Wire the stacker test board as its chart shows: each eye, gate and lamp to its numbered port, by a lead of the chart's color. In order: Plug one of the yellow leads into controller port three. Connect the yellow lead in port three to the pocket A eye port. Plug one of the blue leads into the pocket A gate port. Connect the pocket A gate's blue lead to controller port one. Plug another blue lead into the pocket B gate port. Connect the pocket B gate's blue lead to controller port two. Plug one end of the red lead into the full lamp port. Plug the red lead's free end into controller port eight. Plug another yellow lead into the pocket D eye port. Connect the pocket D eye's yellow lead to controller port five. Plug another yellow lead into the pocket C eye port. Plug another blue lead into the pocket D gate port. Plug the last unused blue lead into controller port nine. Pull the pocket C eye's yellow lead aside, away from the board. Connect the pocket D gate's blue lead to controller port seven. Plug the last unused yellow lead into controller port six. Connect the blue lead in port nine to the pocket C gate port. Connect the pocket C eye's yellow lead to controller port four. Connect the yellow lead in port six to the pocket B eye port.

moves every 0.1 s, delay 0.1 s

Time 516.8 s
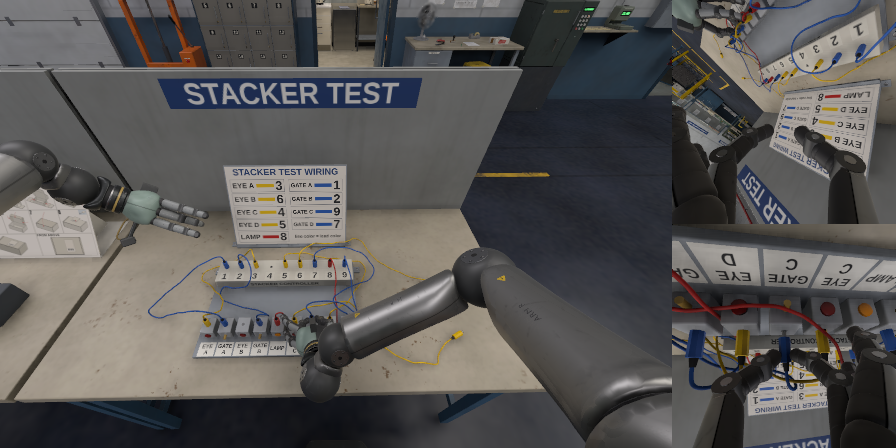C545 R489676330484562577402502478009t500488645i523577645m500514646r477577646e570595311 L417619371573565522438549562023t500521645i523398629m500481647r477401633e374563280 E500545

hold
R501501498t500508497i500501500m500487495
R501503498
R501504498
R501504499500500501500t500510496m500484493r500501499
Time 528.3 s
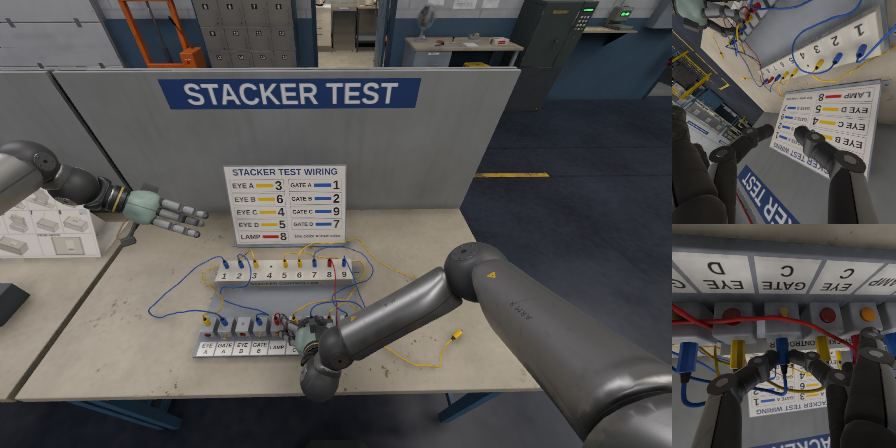C545 R488679332483560578402499479008t500486643i523588640m500511644r477578645e566593314 L417619372573565522438549562023t500521645i523398629m500481647r477401633e374563281 E500545

hold
R501504499t500519491i500502499m500472484r500502499
R501500499t500509496i500506495m500485493r500512494
R501500499t500498500i500512491m500502500r500518489
R501500499t500494502i500511491m500508502r500517489
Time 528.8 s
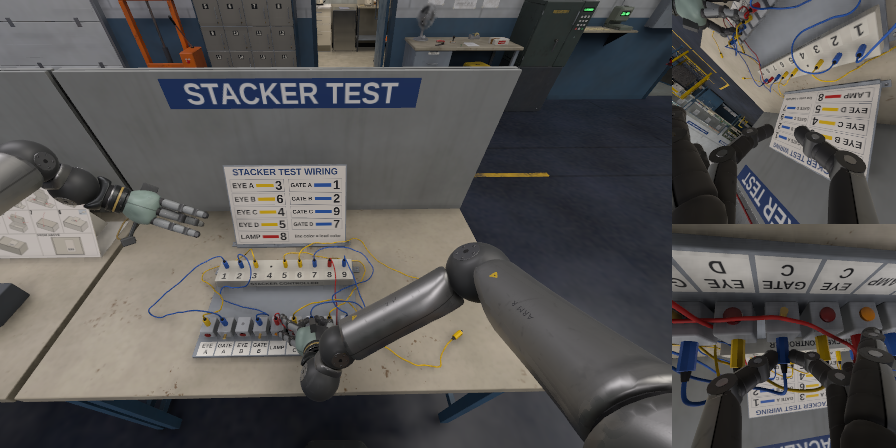C545 R489678332483561577402499479009t500485643i523590639m500512645r477582644e567593313 L417619372573565522438549562023t500521645i523398629m500481647r477401633e374563281 E500545

Rt500493502i500511491m500509502r500518487
Rt500493502m500508502r500520484
R500498498t500497501i500507494m500503501r500520484
R500497496499500501500t500499500i500504496r500517484
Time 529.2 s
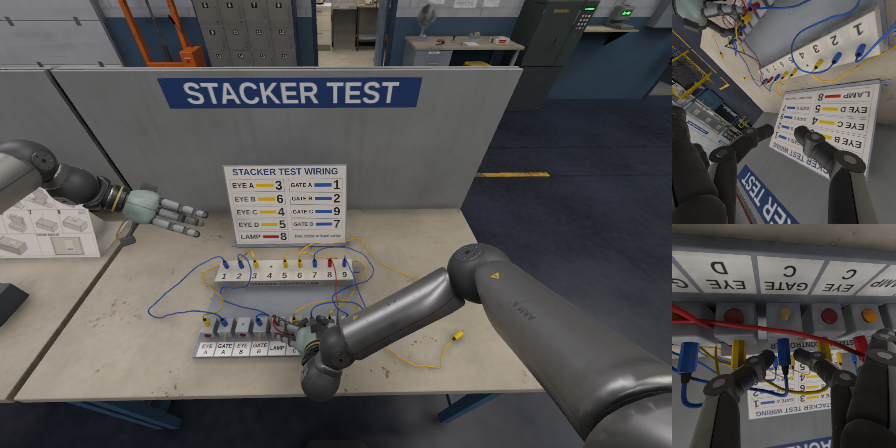C545 R489679331483561577402500479024t500479645i523599632m500520647r477596634e567594312 L417619371573565522438549562023t500521645i523398629m500481647r477401633e374562280 E500545

R502496486496500500500m500499500r500514486
R504495477492499499500i500501499
R506493474489499498500
R505489475488499498500
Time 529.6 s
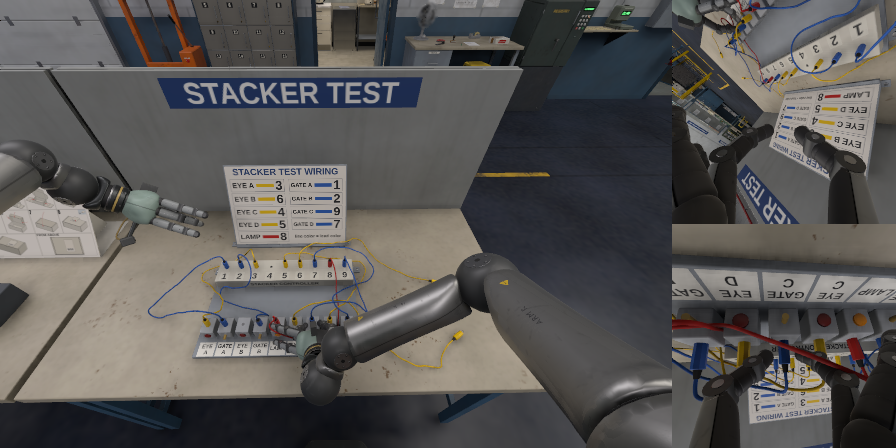C545 R490678326484566573402499479024t500479645i523602629m500520647r477606626e573599309 L417619371573565522438549562023t500521645i523398629m500481647r477401633e374562280 E500545

R505485478488499498500r500506493
R504480485490499498500r500506494
R504477490492498498500r500505494e502551431
R509477495494497496500r500504496e494541432
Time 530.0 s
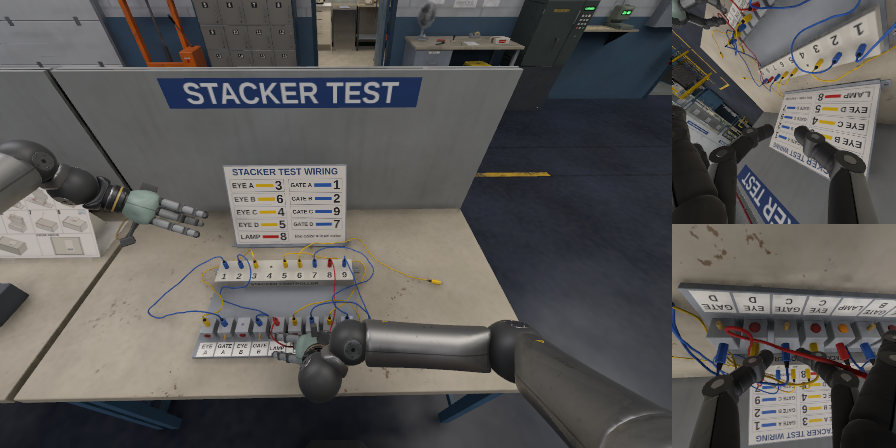C545 R491671319487580559402499480024t500479645i523603629m500520647r477606626e583628278 L417619371573565522438549562023t500521645i523398629m500481647r477401633e374562280 E500545

R520478498497493493500r500504496e496528442
R530481500500489490500r500504496e501516457
R535488501501486487500r500502497
R534494501501486486500r500501499
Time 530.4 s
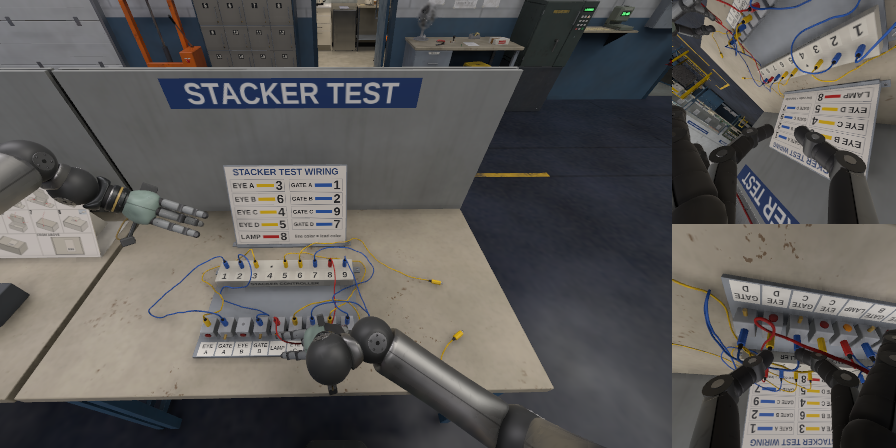C545 R500664319491584554404508472024t500479645i523603629m500520647r477606625e582637259 L417619372573565522438549562023t500521645i523398629m500481647r477401633e374562280 E500545

R532497502501486487500
R532499502501487487500r500501499
R532500501500487486500r500499501
R532499501499487487500r500499501
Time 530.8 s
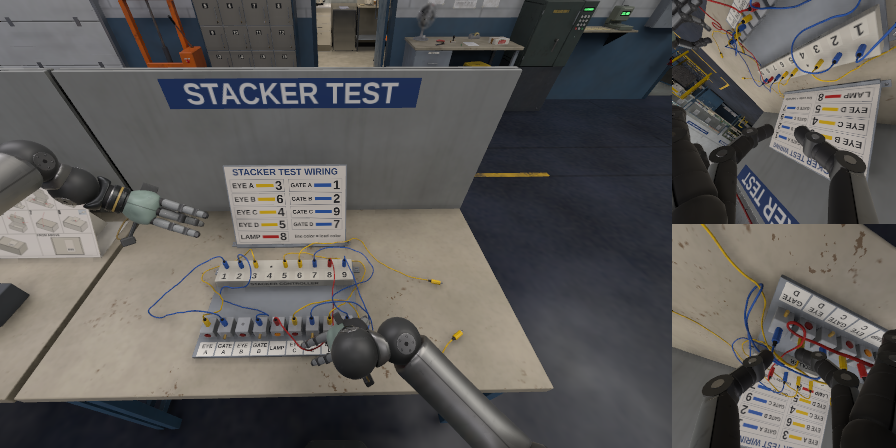C545 R515663320499584554417530452024t500479645i523603629m500520647r477606626e585639247 L417619372573565522438549562023t500521645i523398629m500481647r477401633e374563280 E500545

R532500501498487487500r500499501
R532500501498487487500r500499501
R534500501498486486500r500499501
R534500501498485486500
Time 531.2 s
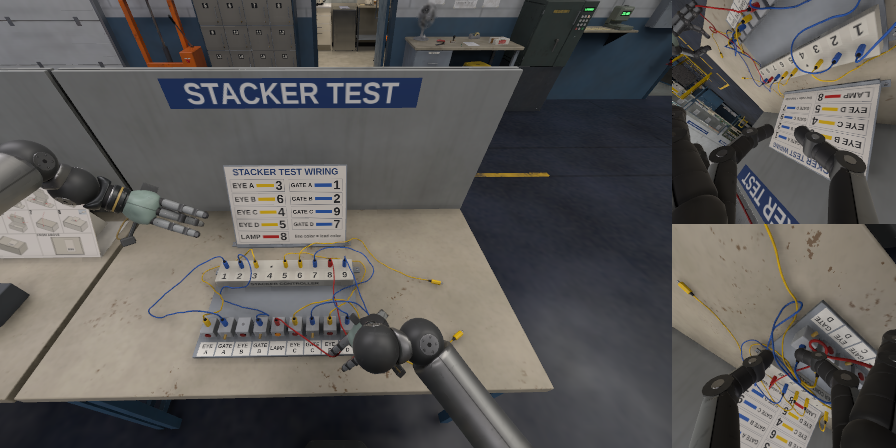C545 R527663322506585552432541440024t500479645i523603629m500520647r477604628e585640241 L417619372573565522438549562023t500521645i523398629m500481647r477401633e374563280 E500545

R535500501497485486500
R536501500496485486500
R539501499496483485500
R543502497495481483500
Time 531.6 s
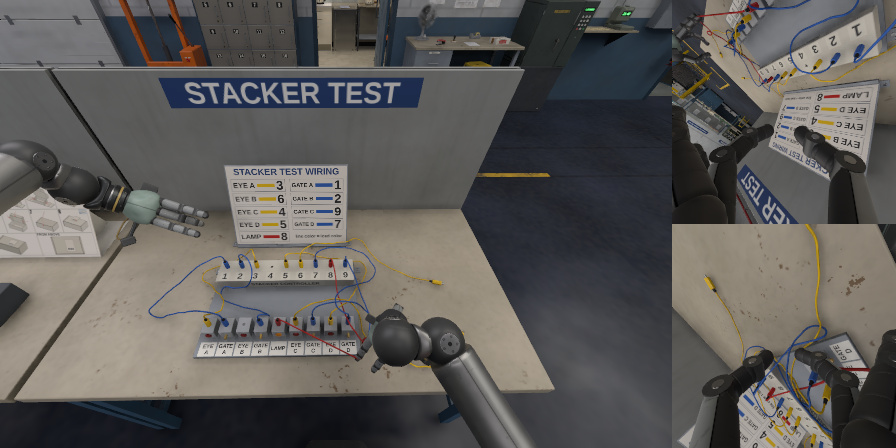C545 R540663323513585551450550429024t500479645i523603629m500520647r477603629e587640235 L417620371573565522439549562023t500521645i523398629m500481647r477401633e375562279 E500545

R548502496494478482500r500499501
R552503496493475481500r500497503
R505500496501500501500r500495505 B500500500
hold
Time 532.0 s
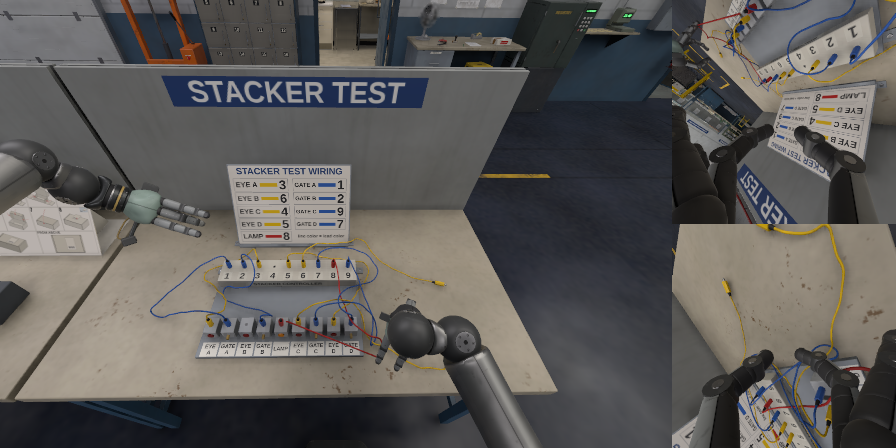C545 R556663324524585547467553422024t500479645i523603629m500520647r477605627e591639232 L419620371573564522439549561023t500521645i523398629m500481647r477401633e377562278 E500545

R488498499501498503500r500499501
hold
hold
hold
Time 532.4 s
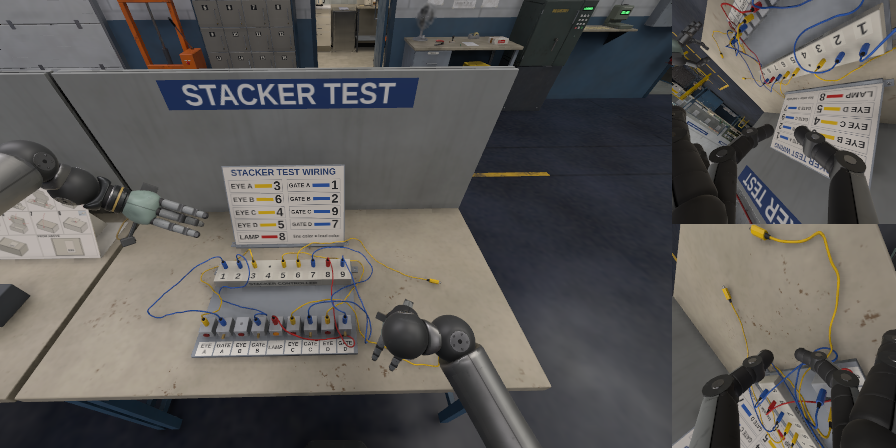C545 R546662325518585550459552426024t500479645i523603629m500520647r477603629e584640236 L416619372573565522438549562023t500521645i523398629m500481647r477401633e373563281 E500545

R511499499499496497500
R523499499498493494500
R529500500496490491500
R529500501495487489500
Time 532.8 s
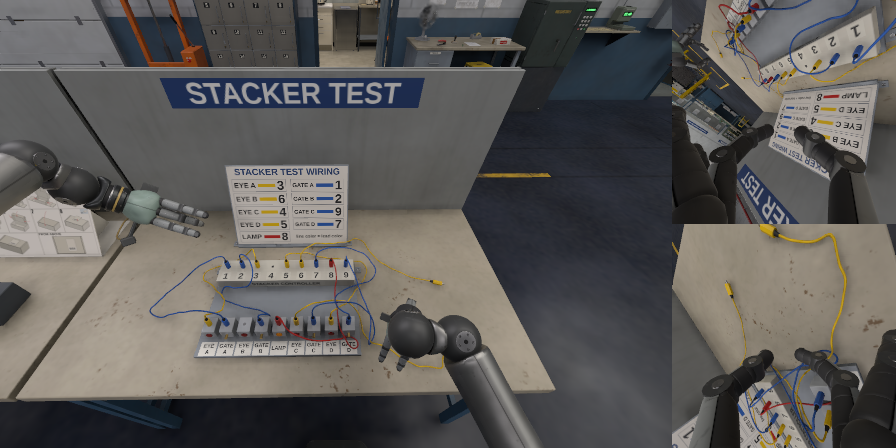C545 R551662325520585549466553422024t500479645i523603629m500520647r477603629e586640233 L417619372573565522438549562023t500521645i523398629m500481647r477401633e374563280 E500545

R528500502495486488500
R528501502495487487500
R530501502495487487500
R531501501494487488500
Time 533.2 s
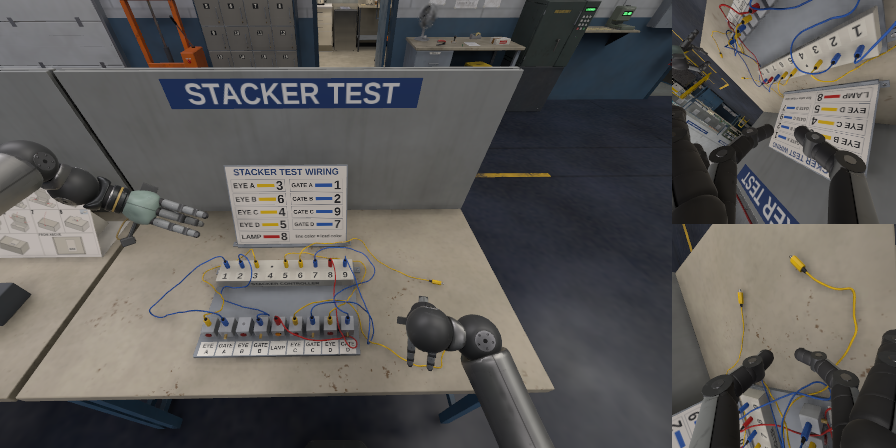C545 R562663326526584547491550414024t500479645i523603629m500520647r477603629e587640231 L416619372573565522438549562023t500521645i523398629m500481647r477401633e374563281 E500545

R531501501494487488500
R530501501494487488500
R530501502493487488500e513496502
R529502501493487488500e516495502
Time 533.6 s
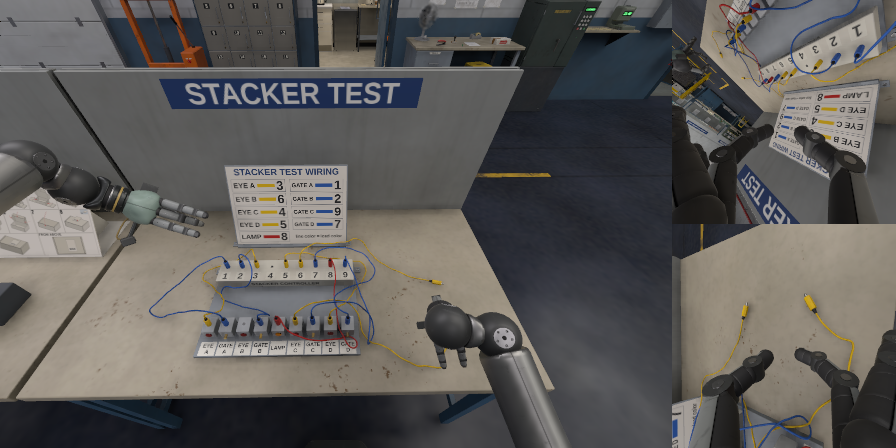C545 R577664328533583545521540411024t500479645i523603629m500520647r477603629e591638231 L416619372573565522438549562023t500521645i523398629m500481647r477401633e374563281 E500545

R529505501493487488500e520493504
R527509501492487488500e530489507
R521516501492488489500e540482513
R514524500492488489500e542479521
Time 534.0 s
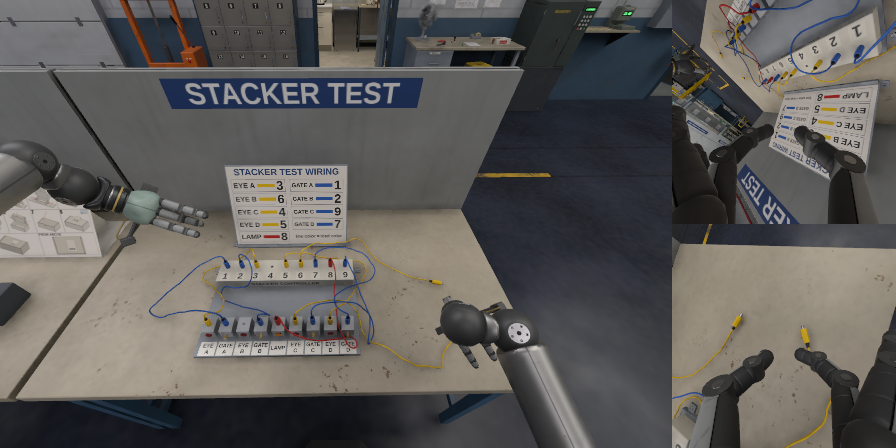C545 R588667328540581542544523413024t500479645i523603629m500520647r477603629e604633233 L417619372573565522438549562023t500521645i523398629m500481647r477401633e374562281 E500545

R509528499492488489500e536479528
R504528499492489490500e530479530
R502525499493492492500e526478529
R502521499496495496500e518481525
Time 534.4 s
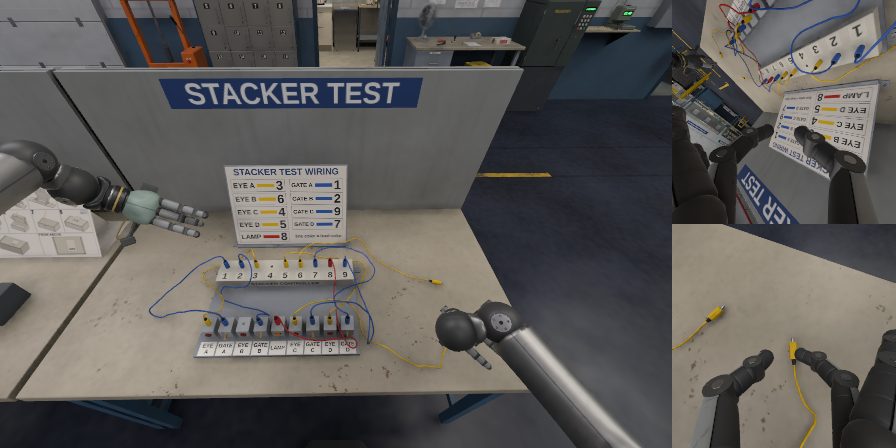C545 R591679329546579540561505421024t500479645i523603629m500520647r477603629e618623245 L416619372573565522438549562023t500521645i523398629m500481647r477401633e374562280 E500545

R502512498e510489516
R501503498499499500500e502497505
Re498500501
hold
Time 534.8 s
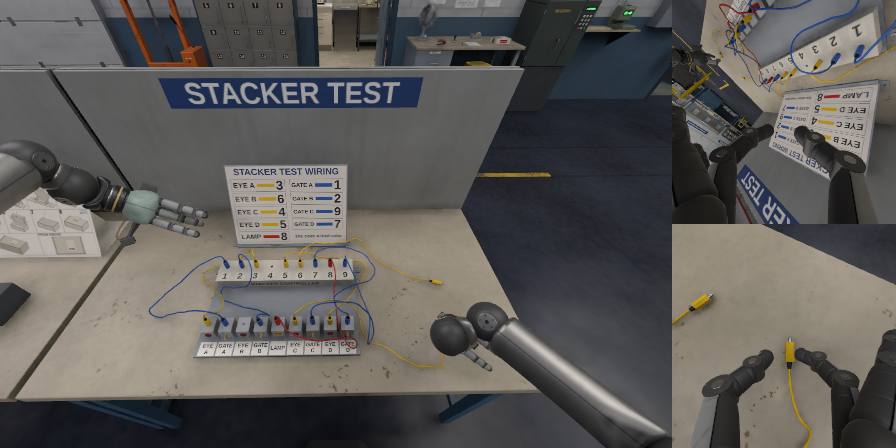C545 R591684328547579539564501423024t500479645i523603629m500520647r477603629e621620249 L416619372573565522438549562023t500521645i523398629m500481647r477401633e374562280 E500545

hold
hold
hold
R502490498501501501500
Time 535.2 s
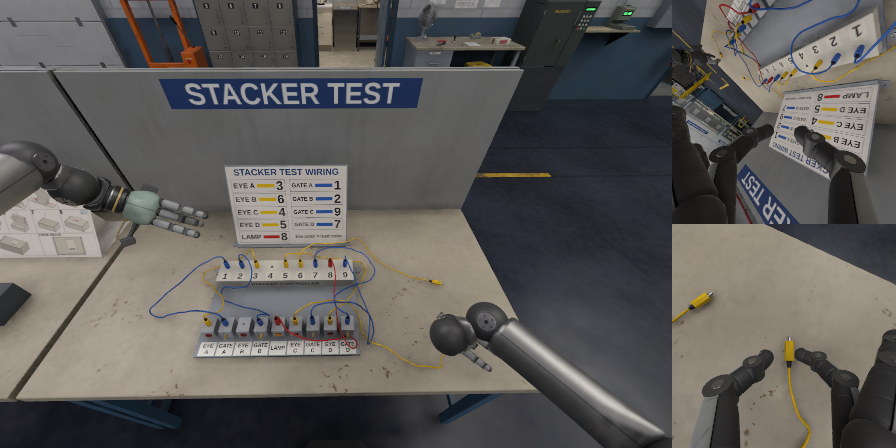C545 R591684328547579539564501423024t500479645i523603629m500520647r477603629e621621249 L416619372573565522438549562023t500521645i523398629m500481647r477401633e374563280 E500545

R504484497502501501500
R505496496502501501500
R506511497502501500500
R507511499
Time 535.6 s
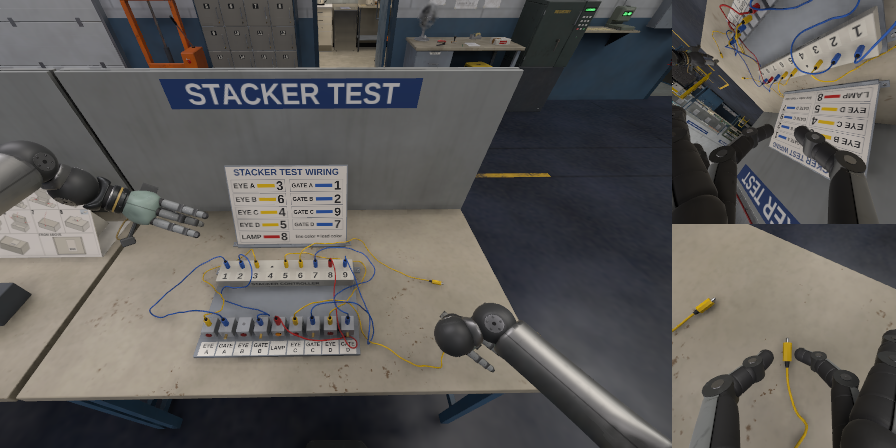C545 R592682328546579541563503422024t500479645i523603629m500520647r477603629e621621246 L416619372573565522438549562023t500521645i523398629m500481647r477401633e374563281 E500545

R504504500500501500500
hold
R500500497
hold
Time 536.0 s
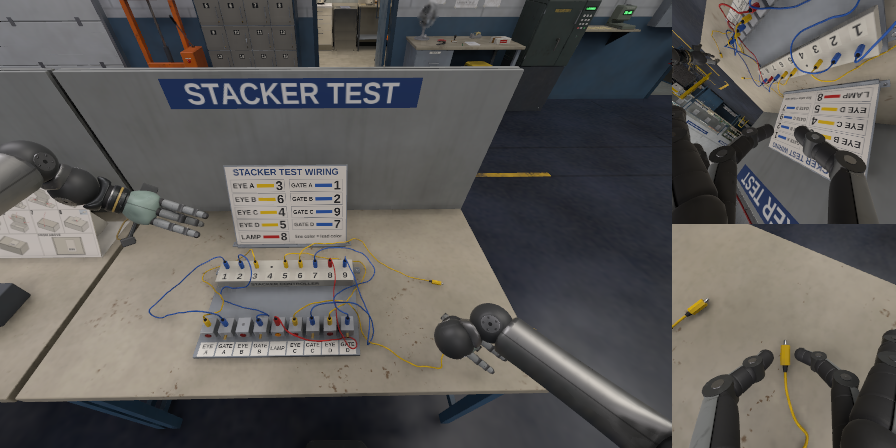C545 R593684327547579540562503421024t500479645i523603629m500520647r477603629e625617250 L416619372573565522438549562023t500521645i523398629m500481647r477401633e374563280 E500545

hold
hold
hold
hold
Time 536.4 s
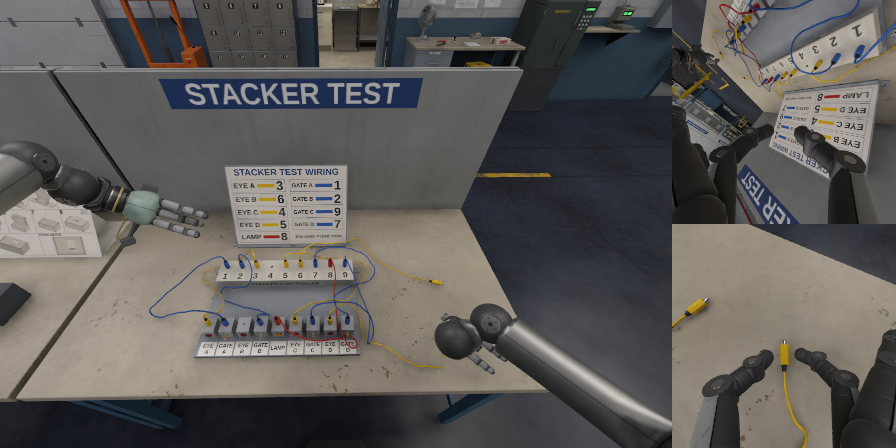C545 R593684327547579540562503421024t500479645i523603629m500520647r477603629e625617250 L416619372573565522438549562023t500521645i523398629m500481647r477401633e374563280 E500545

R499509499500503500500
R497518499500506500500
R497519500500505500500
R499515500
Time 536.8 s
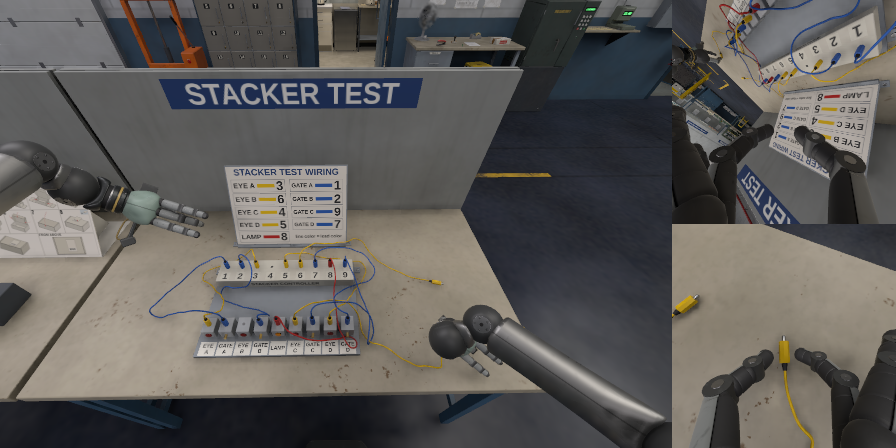C545 R592689328549579537558503418024t500479645i523603629m500520647r477603629e624617253 L416619372573565522438549562023t500521645i523398629m500481647r477401633e374563281 E500545

R500513500500501500500
R502511499
R501507498
R501504498500500501500
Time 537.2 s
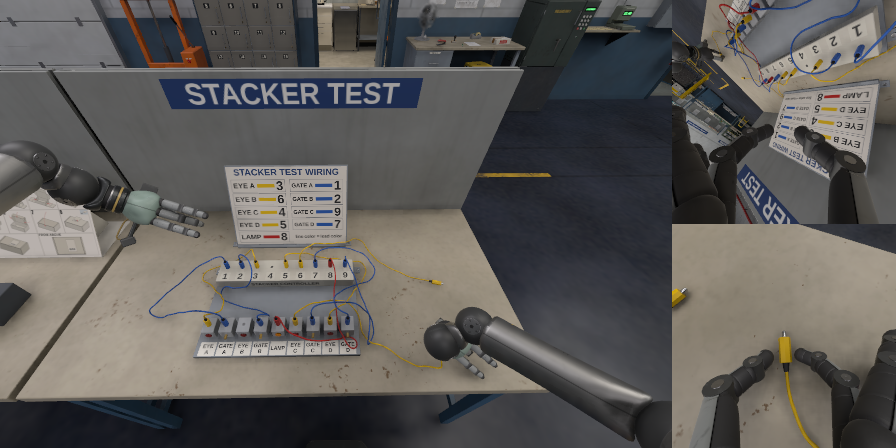C545 R592694328550578537556503417023t500479645i523603629m500519646r477603629e625614259 L417619372573565522438549562023t500521645i523398629m500481647r477401633e374563281 E500545

R501504498r500501499
hold
Rr500501498
Rt500501500r500501499
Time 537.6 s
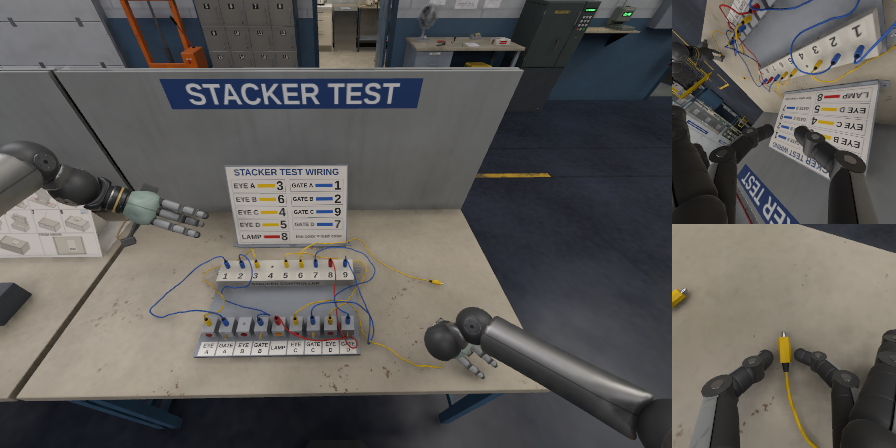C545 R593694328550578537556503418023t500479645i523603629m500519646r477603629e625614259 L417620372573565522438549562023t500521645i523398629m500481647r477401633e374563281 E500545

Rr500499500
hold
Rm500499501r500499501
Rt500505500m500496500
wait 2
Rt500505500m500496500
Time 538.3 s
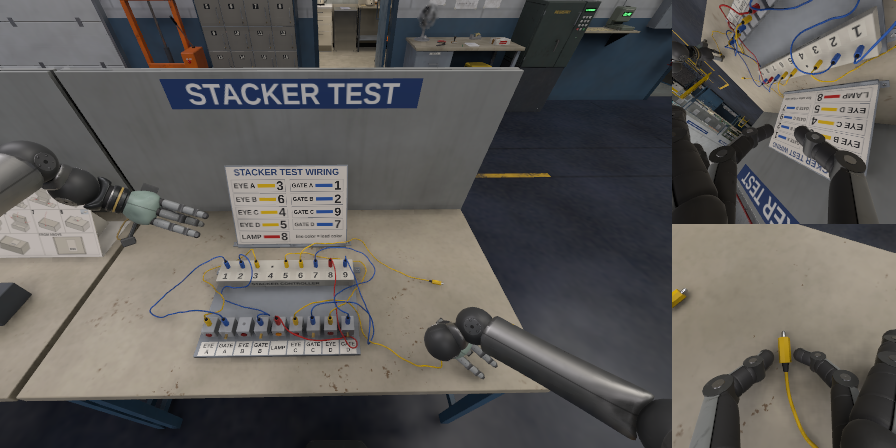C545 R593694328550578537556504417021t500480645i523603629m500518646r477603628e625614259 L417619372573565522438549562023t500521645i523398629m500481647r477401633e374563281 E500545

Rt500505500m500496501
Rt500505500
Rt500506499m500496500
Rt500506500m500495500
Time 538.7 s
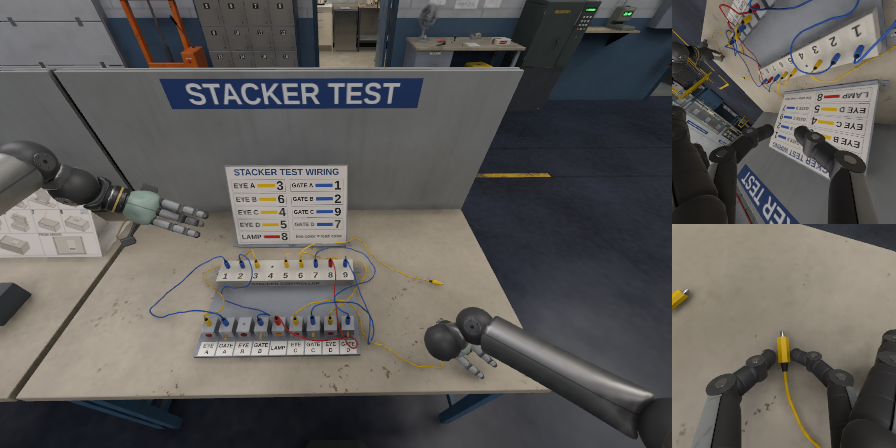C545 R592694328549578538556504417015t500482645i523603629m500514647r477603628e625614259 L417619372573565522438549562023t500521645i523398629m500481647r477401633e374563281 E500545

Rt500506500m500495500
Rt500504498i500499501m500495498r500499501
Rt500510495i500496503m500486493r500495504
Rt500516492i500494505m500477488r500494505
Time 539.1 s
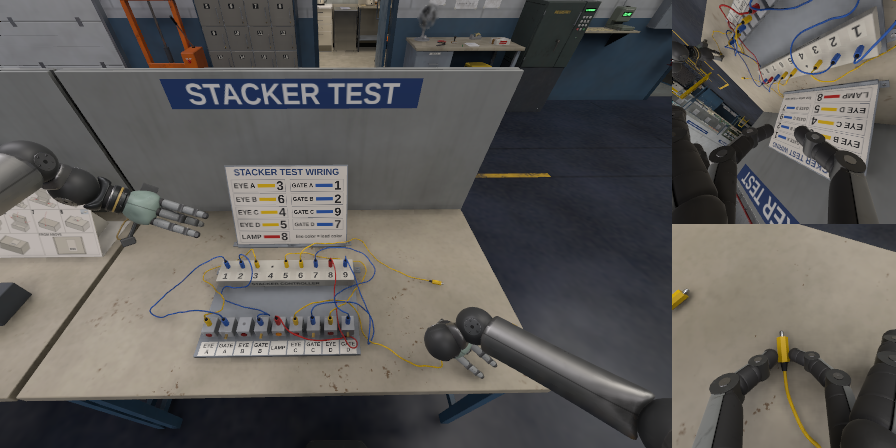C545 R592694328549578538556504417011t500484646i523603629m500512647r477603629e625614260 L417619372573565522438549562023t500521645i523398629m500481647r477401633e374563281 E500545

Rt500517492i500494505m500476488r500494505
Ri500494505m500478489r500494505
Ri500494505r500494505
Ri500493505r500494505
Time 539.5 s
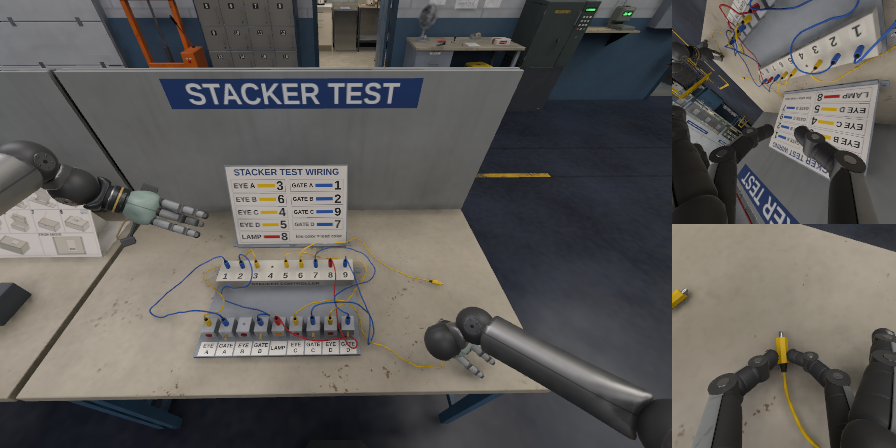C545 R593694328550579537556504417008t500485644i523595636m500510646r477602630e625614259 L417619372573565522438549562023t500521645i523398629m500481647r477401633e374563281 E500545

Ri500493505r500494505
hold
R501502497i500495503r500494505
R499491498501500501500
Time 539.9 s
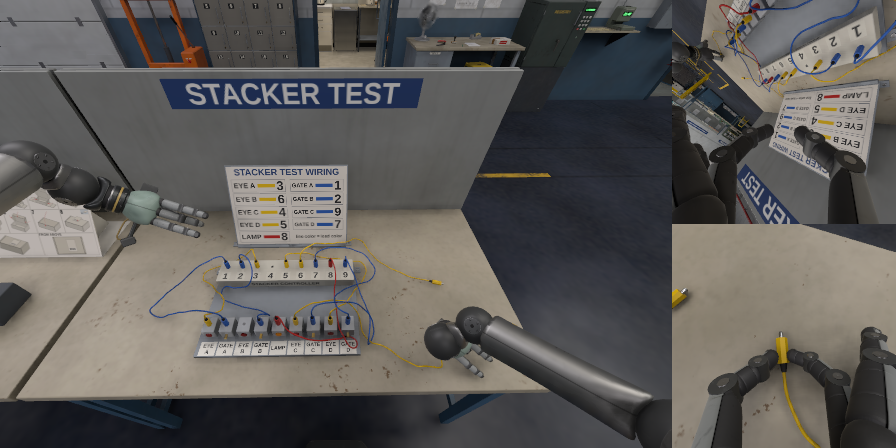C545 R593694328550579537556503417008t500485644i523588641m500511646r477601631e625615259 L417619372573565522438549562023t500521645i523398629m500481647r477401633e374563281 E500545

R495478499503501503500
R489463503506504506500i500498501r500494505e485524464
R483454505509507508500t500515494i500497501m500480490r500493505e474531458
R479451505510509510500t500516493m500478489e465532464
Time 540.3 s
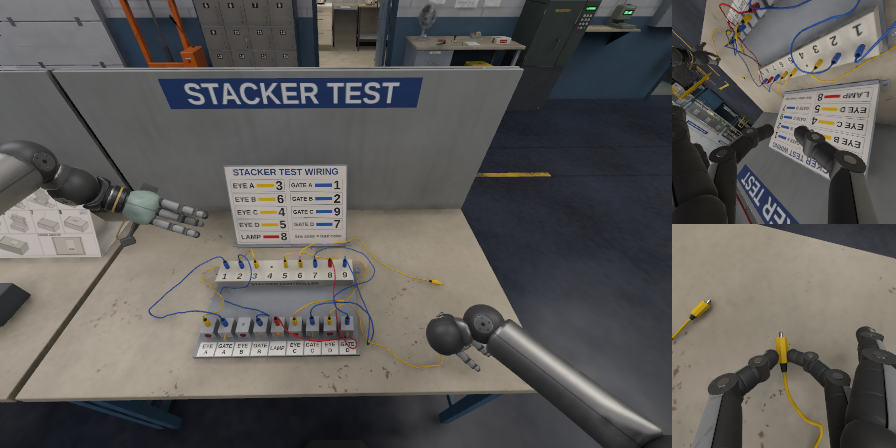C545 R588680329545580540550514415008t500485644i523584642m500511646r477594637e617624244 L416619371573565522438549562023t500521645i523398629m500481647r477401633e373562280 E500545

R476452507511509510500i500497501r500493504e461527478
R475453509511509511500i500496502r500493504
R474453511511509511500i500495502r500493504
R475454510510510512500r500493504
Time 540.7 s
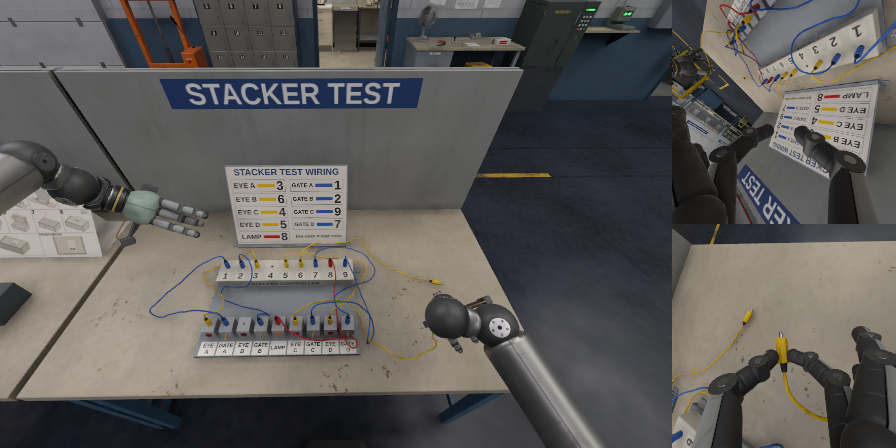C545 R577660333538580546534534413008t500485644i523580644m500511646r477585641e599636237 L416619372573565522438549562023t500521645i523398629m500481647r477401633e374563281 E500545

R474454510510510512500r500494503
R474459514509509512500
R474463522509509513500
R476476533509509513500r500497501
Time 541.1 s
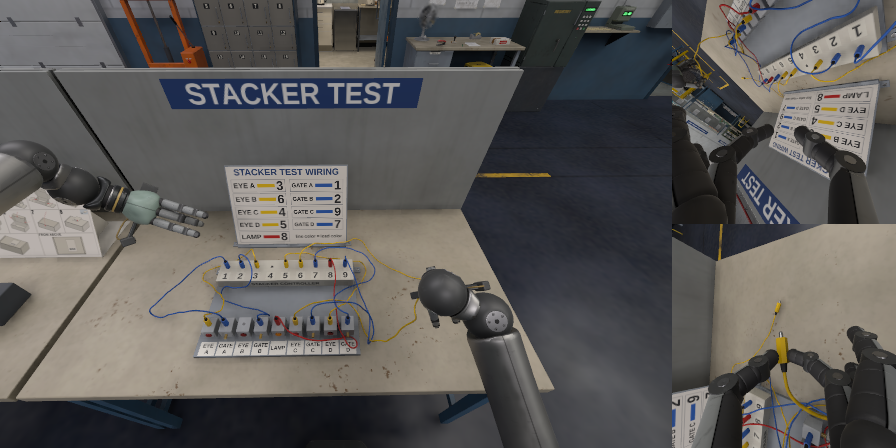C545 R566642340529580552514551415008t500485644i523577645m500511646r477580644e581641244 L417619372573565522438549562023t500521645i523398629m500481647r477401633e374563281 E500545

R477488542509510513500t500511496m500485493
R480497546508510513500t500509497m500487495
R480499546507509514500t500508497m500490496
R476500544507509515500t500510496m500487494
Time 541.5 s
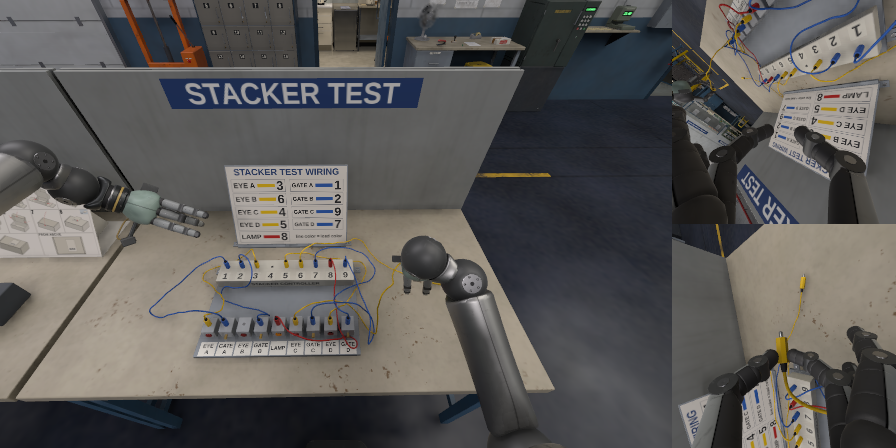C545 R556638360521579558490560421009t500485645i523577645m500511646r477577645e580637260 L417619372573565522438549562023t500521645i523398629m500481647r477401633e374563280 E500545

R470500538507509515500t500512495m500484492
R462500526507509514500t500513494m500481491
R454500515507509515500t500515494m500479490
R452501507506508515500t500516493m500477488
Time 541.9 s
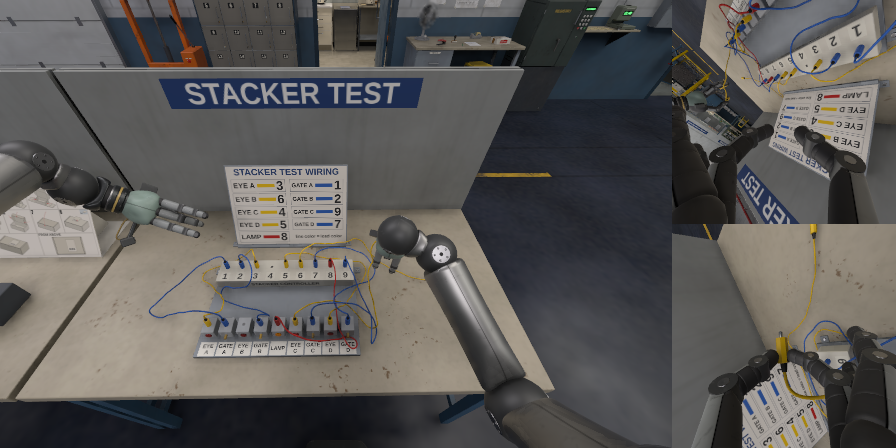C545 R538638373513576563466563430008t500485644i523577645m500511646r477577645e583631274 L417619371573565522438549562023t500521645i523398629m500481647r477401633e374563280 E500545

R455500503505507514500
R464500501503505511500t500516493
R476500501502504508500
R488500500t500514494m500480490
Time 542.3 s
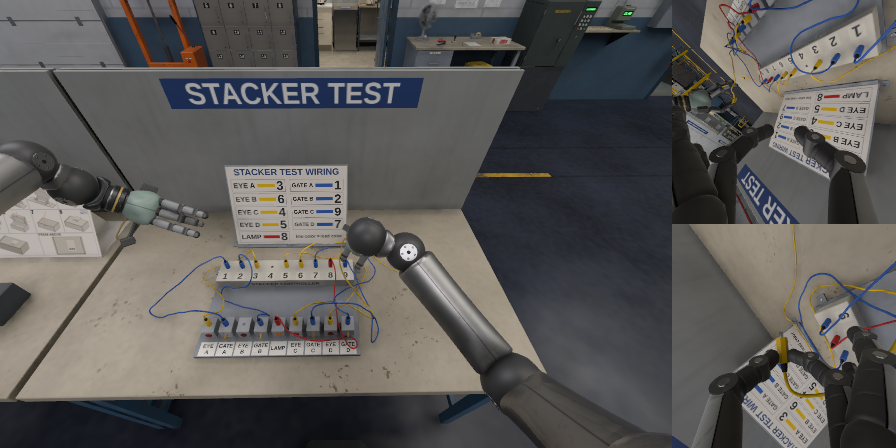C545 R523638374506575566452560436008t500486644i523577645m500511646r477577645e582628279 L417619371573565522438549562023t500521645i523398629m500481647r477401633e374563280 E500545

Rt500508497m500487495
Rt500507498m500490496
R501499498
Rm500489495
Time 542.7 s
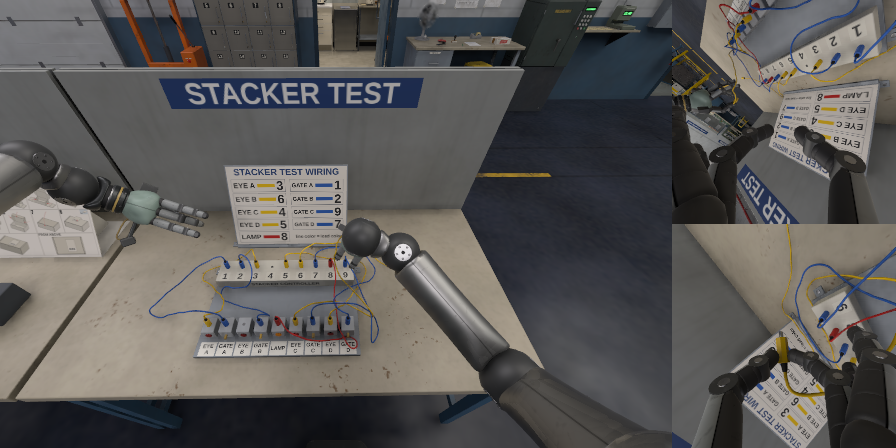C545 R521639374505575566450559437009t500485645i523577645m500511646r477577645e582627281 L417619371573565522438549562023t500521645i523398629m500481647r477401633e374563280 E500545

Rt500508497
hold
hold
R490499500501502504500
R477499501502504508500
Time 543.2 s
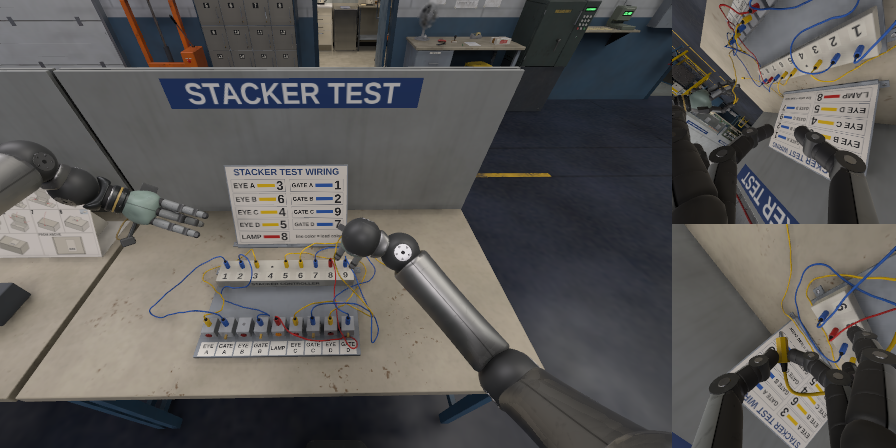C545 R521639374505575566449559437009t500485645i523577645m500512646r477577645e582627281 L417619371573565522438549562023t500521645i523398629m500481647r477401633e374563280 E500545

R464499502503506511500
R455499503504507514500
R451499504503507515500
R451499504503507515500t500509497m500487495
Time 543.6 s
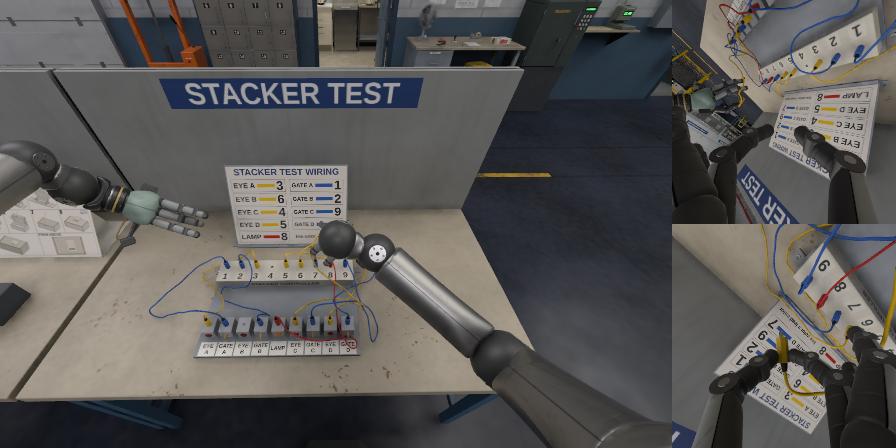C545 R503639376498572569434551445009t500485645i523577645m500512646r477577645e579623287 L417619371573565522438549562023t500521645i523398629m500481647r477401633e374563280 E500545

R452499503503508516500t500511496m500485494
R452499503503507516500t500512495m500482492
R451499502502507516500t500514494m500480490
R452499503501507516500t500515493m500477488
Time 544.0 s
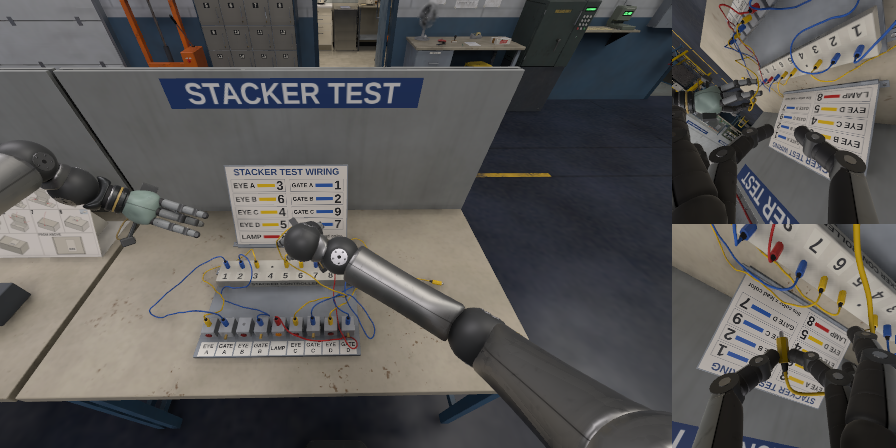C545 R481639378490568572418536455008t500486645i523577645m500512646r477577645e569617295 L417619371573565522438549562023t500521645i523398629m500481647r477401633e374563280 E500545

R451500503501506516500t500517492m500475487
R452503502501506516500
R459513502501506516500
R469526501501505515500e474503492
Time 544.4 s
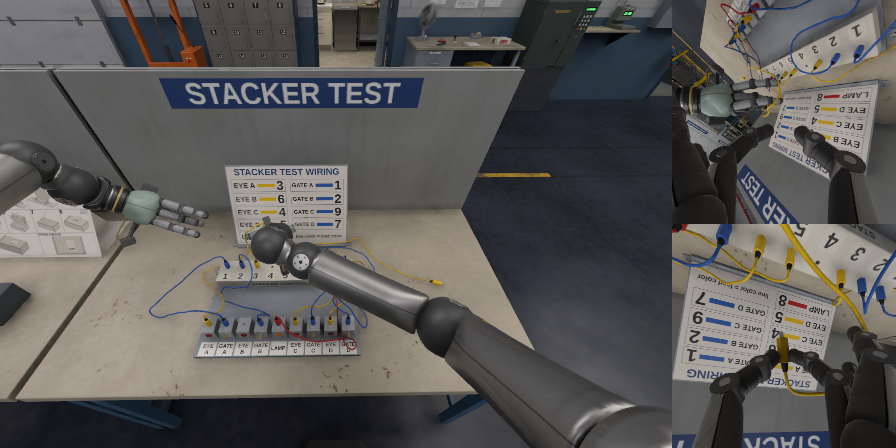C545 R457641379480564575407512465007t500486645i523577645m500511646r477577645e552613298 L417619371573565522438549562023t500521645i523398629m500481647r477401633e374563280 E500545

R483539499501504512500
R495547498500502508500
R501549498500501504500
R502545497
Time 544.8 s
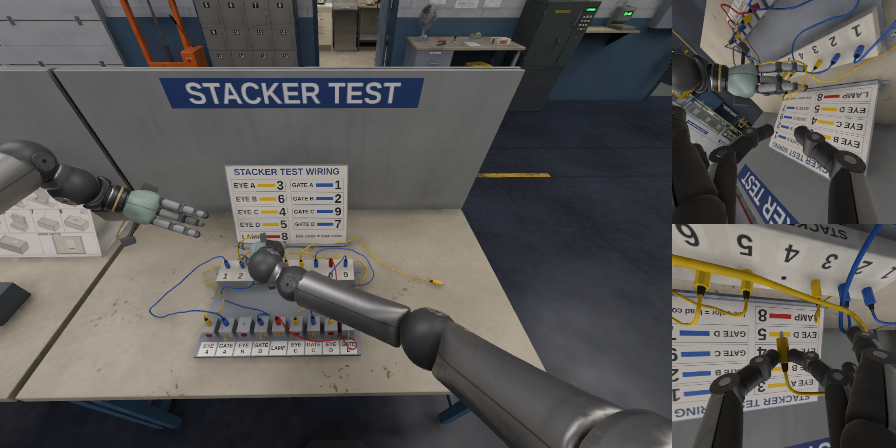C545 R452661380476561575405500469007t500486645i523577645m500511646r477577645e547616293 L417619371573565522438549562023t500521645i523398629m500481647r477401633e374562280 E500545

R502533498
R502523498t500511495m500482492
R501511498t500507497m500488495
hold
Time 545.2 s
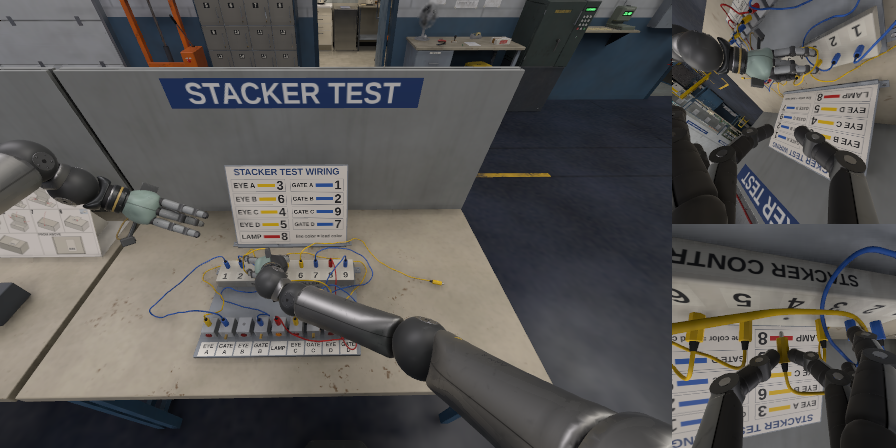C545 R452671380476561575405500469008t500486645i523577645m500512646r477577645e544617291 L417619371573565522438549562023t500521645i523398629m500481647r477401633e374562280 E500545

hold
hold
hold
R498502498500500502500
R495506496500500503500
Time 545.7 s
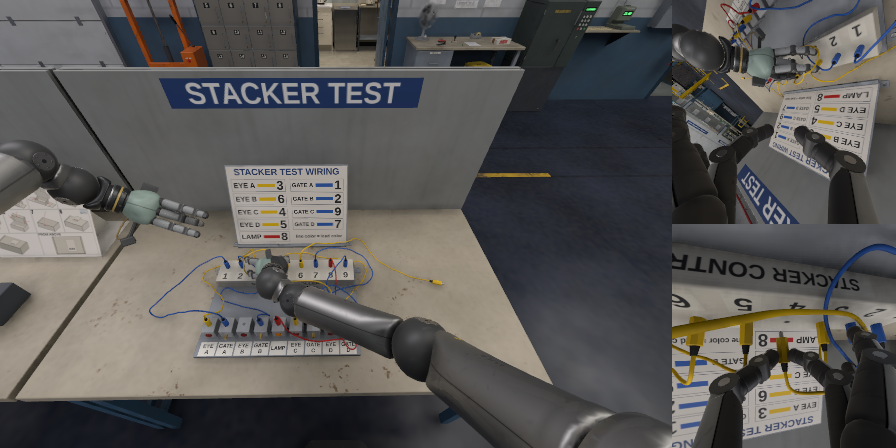C545 R452672380475561575405499469008t500486645i523577645m500512646r477577645e544617291 L417619371573565522438549562023t500521645i523398629m500481647r477401633e374562280 E500545

R497508497500500502500
R499506498
R501503499
Rm500489495
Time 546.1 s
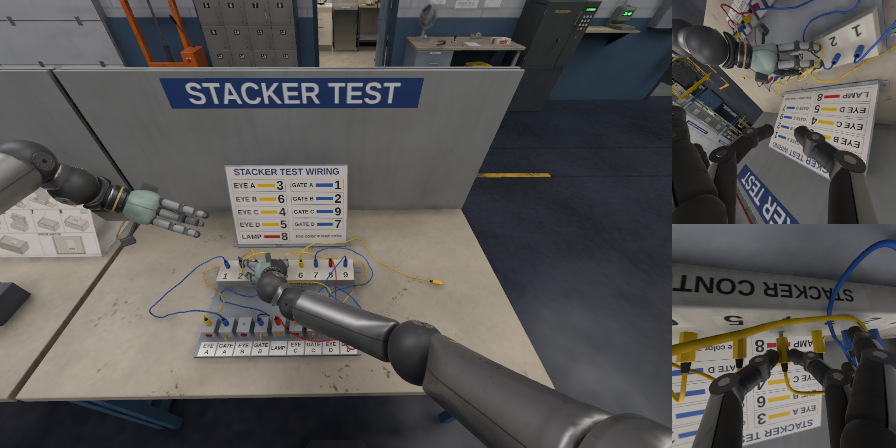C545 R450675379473560575405497469008t500486645i523577645m500512646r477577645e542618290 L417619371573565522438549562023t500521645i523398629m500481647r477401633e374562280 E500545

hold
hold
hold
R501500499500500501500
Rt500508497m500487495
